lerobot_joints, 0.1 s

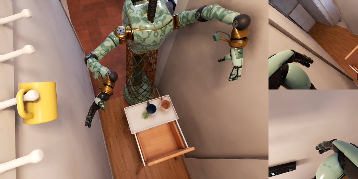R joints 81 64 123 97 12 70 26, 537 -417 1364, 88 -19 44, 19 -71 -68, 81, tips 12 -19 99, 18 98 99, 4 99 101. L joints 146 2 0 30 -1 -79 -2, 502 185 1374, 0 0 -100, -100 0 0, 81, tips 13 10 103, 18 -89 104, 3 -90 105. Torso joints 825. Camera 717 -321 1974, -37 13 -92, 30 95 2
{"right_j1.pos": 81.5, "right_j2.pos": 64.3, "right_j3.pos": 122.6, "right_j4.pos": 96.7, "right_j5.pos": 12.5, "right_j6.pos": 70.0, "right_j7.pos": 26.2, "right_grip.pos": 100, "right_thumb_x.pos": 12.4, "right_thumb_y.pos": -19.0, "right_thumb_z.pos": 98.9, "right_index_x.pos": 17.8, "right_index_y.pos": 98.3, "right_index_z.pos": 99.2, "right_middle_x.pos": 3.7, "right_middle_y.pos": 98.6, "right_middle_z.pos": 100.5, "left_j1.pos": 145.7, "left_j2.pos": 1.9, "left_j3.pos": 0.1, "left_j4.pos": 29.8, "left_j5.pos": -0.7, "left_j6.pos": -78.8, "left_j7.pos": -1.7, "left_grip.pos": 100, "left_thumb_x.pos": 12.7, "left_thumb_y.pos": 10.3, "left_thumb_z.pos": 103.3, "left_index_x.pos": 17.8, "left_index_y.pos": -89.0, "left_index_z.pos": 104.3, "left_middle_x.pos": 3.5, "left_middle_y.pos": -89.5, "left_middle_z.pos": 105.3, "t1.pos": 825.4}

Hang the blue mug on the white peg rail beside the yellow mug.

{"right_j1.pos": 80.1, "right_j2.pos": 62.0, "right_j3.pos": 123.2, "right_j4.pos": 95.9, "right_j5.pos": 17.3, "right_j6.pos": 71.4, "right_j7.pos": 31.2, "right_grip.pos": 100, "right_thumb_x.pos": 12.4, "right_thumb_y.pos": -19.9, "right_thumb_z.pos": 99.0, "right_index_x.pos": 17.8, "right_index_y.pos": 98.4, "right_index_z.pos": 99.2, "right_middle_x.pos": 3.8, "right_middle_y.pos": 98.6, "right_middle_z.pos": 100.5, "left_j1.pos": 145.8, "left_j2.pos": 1.9, "left_j3.pos": 0.1, "left_j4.pos": 29.9, "left_j5.pos": -0.7, "left_j6.pos": -78.8, "left_j7.pos": -1.7, "left_grip.pos": 100, "left_thumb_x.pos": 12.7, "left_thumb_y.pos": 10.3, "left_thumb_z.pos": 103.3, "left_index_x.pos": 17.8, "left_index_y.pos": -89.0, "left_index_z.pos": 104.3, "left_middle_x.pos": 3.5, "left_middle_y.pos": -89.5, "left_middle_z.pos": 105.3, "t1.pos": 825.4}
